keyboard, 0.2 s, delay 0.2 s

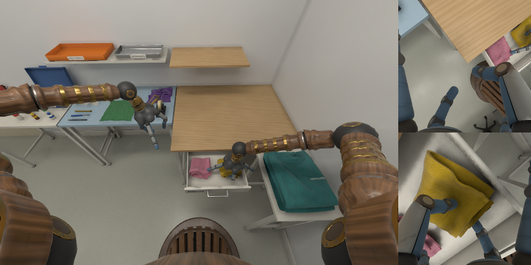R 209 937 397, 0 100 1, -1 1 -100, 48, tips 0 -34 179, 146 0 158, 0 33 179, -146 0 158. L -244 670 549, 25 97 4, 95 -26 19, 50, tips 0 35 179, 146 0 157, -1 -35 179, -146 0 157. Base. Head 0 52. Camera 1659, 0 79 61, 100 0 0

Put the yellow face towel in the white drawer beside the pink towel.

R> s1 z13 thumb 0 -2 0 middle 0 2 0
